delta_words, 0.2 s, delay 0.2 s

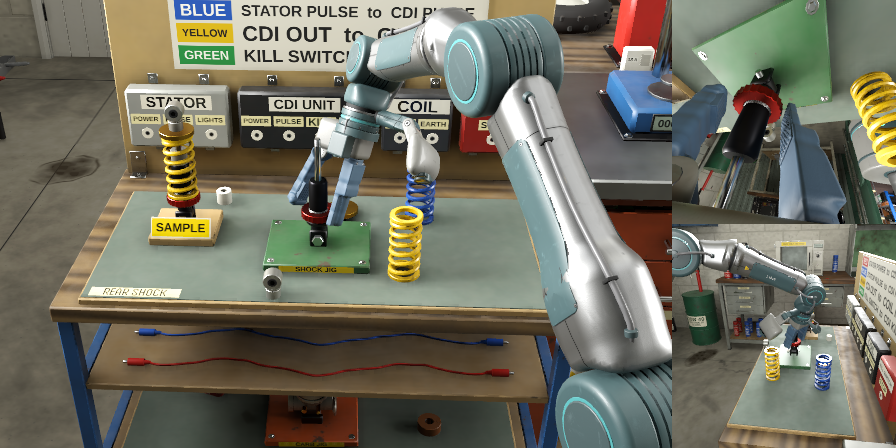R -5 686 1151, -27 90 -33, 79 1 -62, 66. Base. Camera 777, 0 52 85, 100 0 0

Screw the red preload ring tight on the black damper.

R right 9 down 1 away 23 tipaway 1 ccw 47 B500500500
